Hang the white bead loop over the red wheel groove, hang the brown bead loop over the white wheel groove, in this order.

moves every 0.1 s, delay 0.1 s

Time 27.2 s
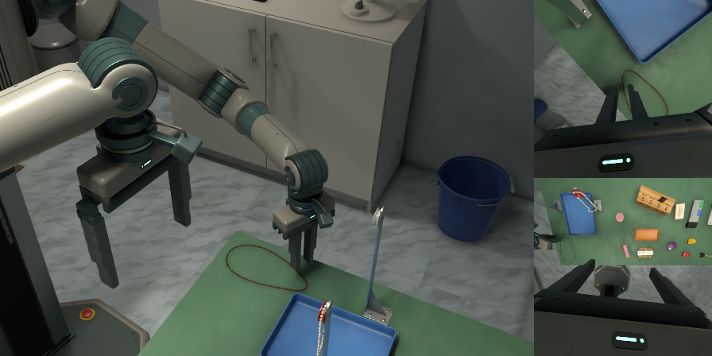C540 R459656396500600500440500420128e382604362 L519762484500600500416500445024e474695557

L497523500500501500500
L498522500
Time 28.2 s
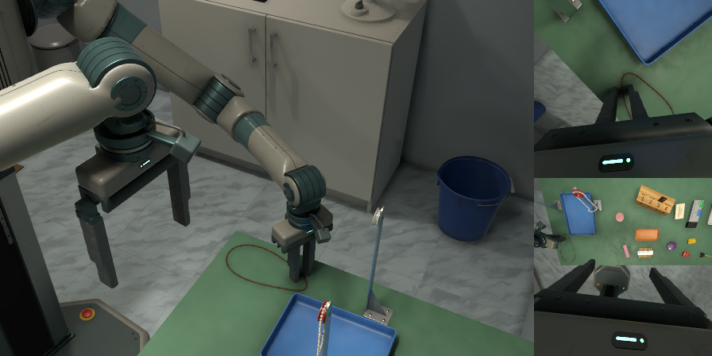C540 R459656396500600500440500420128e383604362 L519772484500600500416500446024e472698555

L499500500
hold
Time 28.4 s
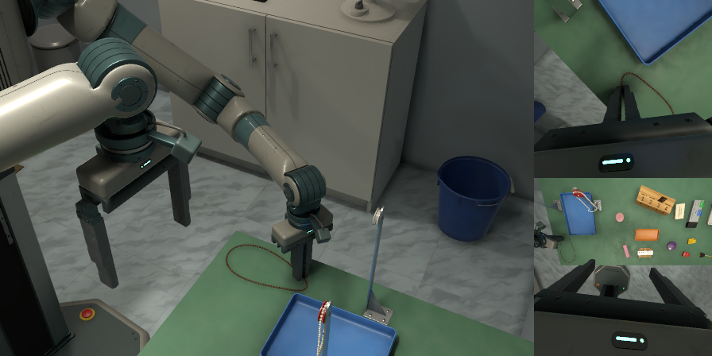C540 R459656396500600500440500420128e383604362 L519772484500600500416500446003e472698555

hold
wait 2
L498493500500501499500
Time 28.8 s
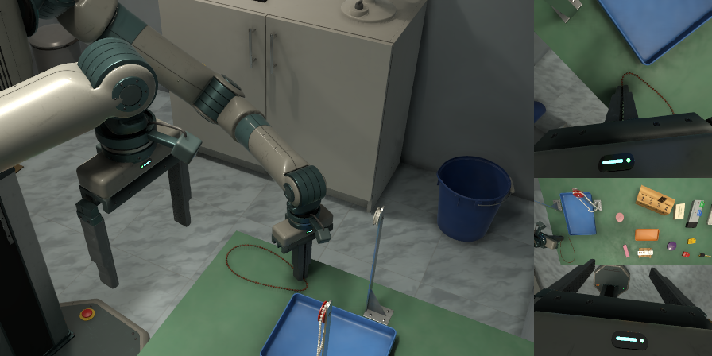C540 R459656396500600500440500420128e383604362 L519772484500600500416500446003e472698555

L498485500499503498500
L499472499498506496500
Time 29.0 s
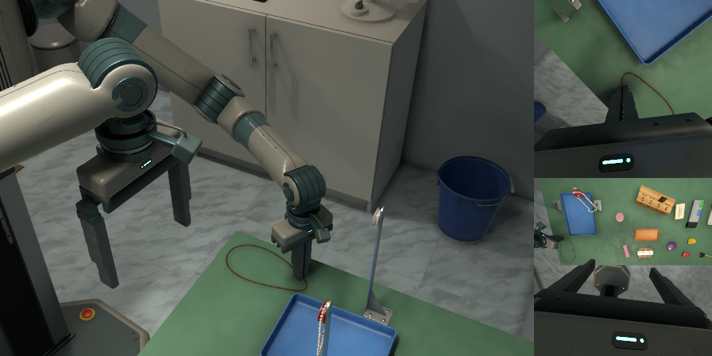C540 R459656396500600500440500420128e382604362 L519771484501600500415501447003e472697556

L498461499498509495500
L498449498497513493500
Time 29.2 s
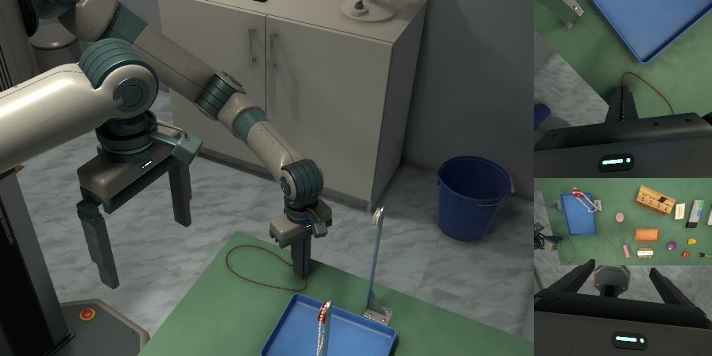C540 R459656396500600500440500420128e383604362 L519765484504600498413502451003e473696559

L497440496496516492500
L497435495496518490500
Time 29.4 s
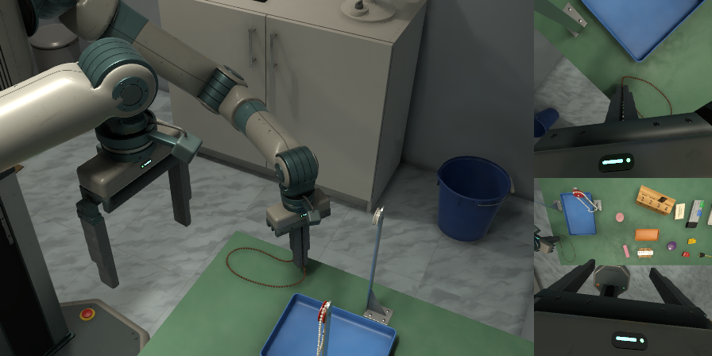C540 R459656396500600500440500420128e382604362 L518755484508600496409506458003e474693563

L496433493496519490500
L496433493496519489500
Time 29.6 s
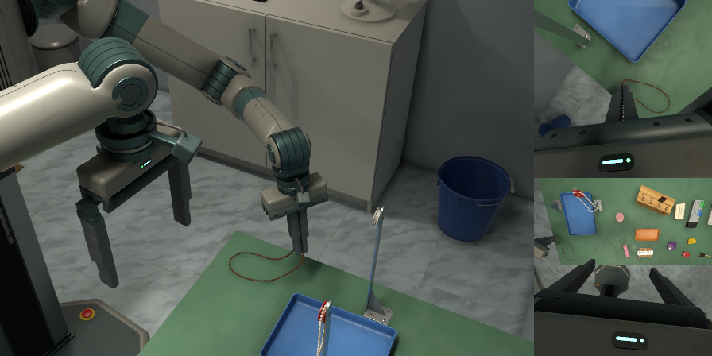C540 R459656396500600500440500420128e382604362 L518744482514599492406511468003e476690566

L495435493495519490500
L495438493495519489500
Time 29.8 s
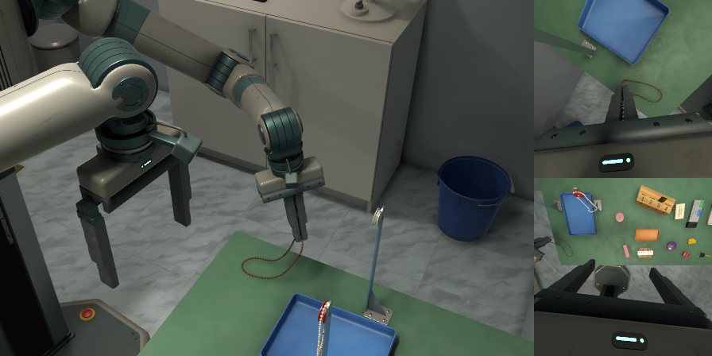C540 R459656396500600500440500420128e383604362 L517733481519597487404516479003e479686569

L496442493495520490500
L500446492495520489500
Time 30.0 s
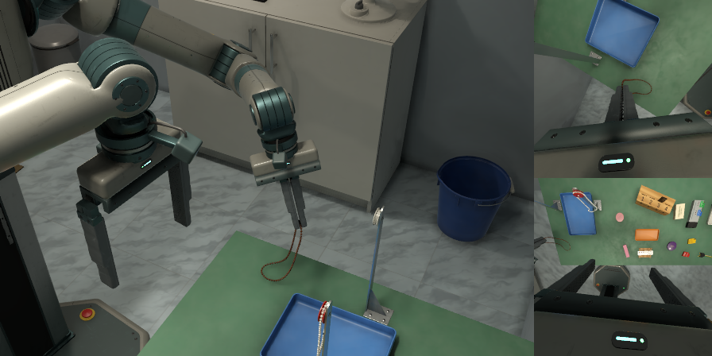C540 R459656396500600500440500420128e383604362 L517723480524595482403522489003e480682572

L506450490495520489500
L517454484495519489500
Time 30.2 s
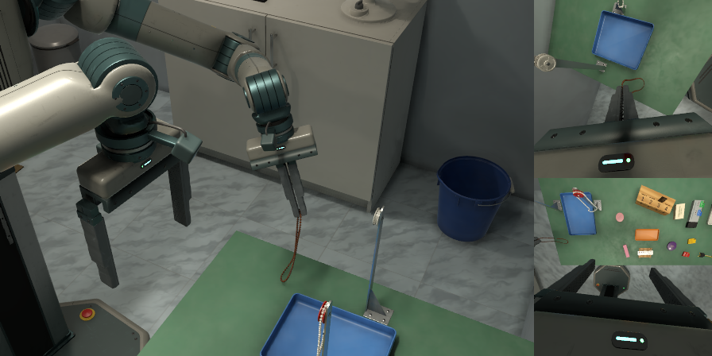C540 R459656396500600500440500420128e383604362 L517715479527593476404528500003e482678574

L529457479495519489500
L540462474495519490500
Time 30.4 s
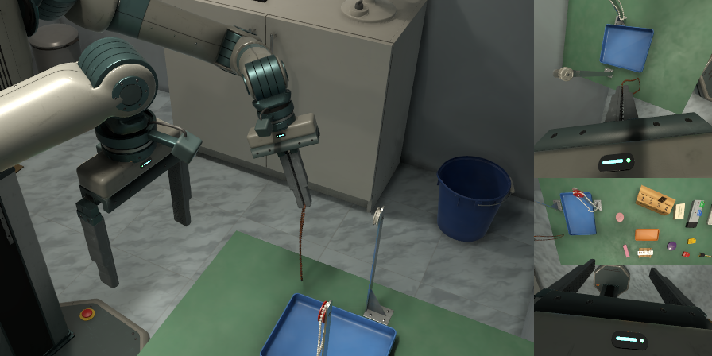C540 R459656396500600500440500420128e383604362 L522707475530591470406534510003e484675573

L546467472496517490500
L545473473496515491500
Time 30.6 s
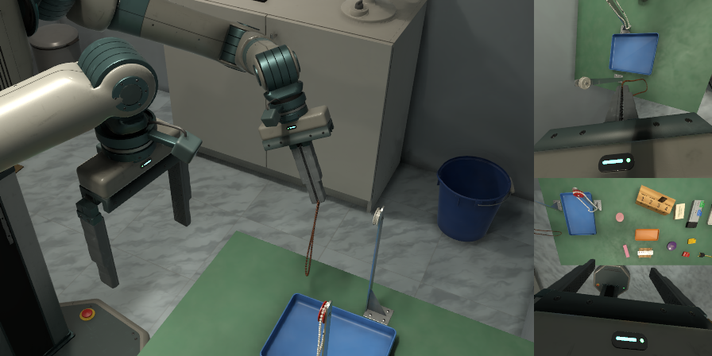C540 R459656396500600500440500420128e383604362 L529702471531588465410539519003e486672571

L540478476496512491500
L531484482497509493500
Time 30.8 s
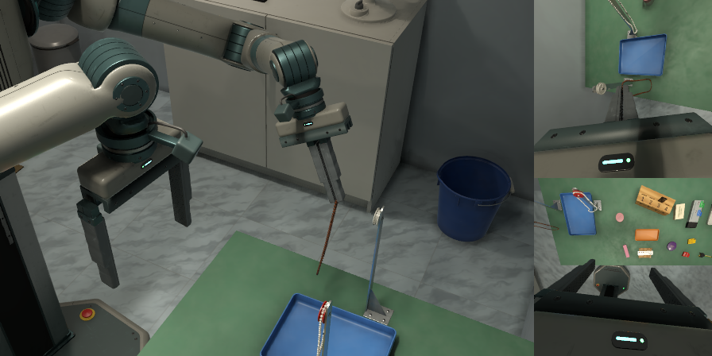C540 R459656396500600500440500420128e383604362 L537698466532586460414544525003e488670568

L522489486498507495500
L512493492499504497500
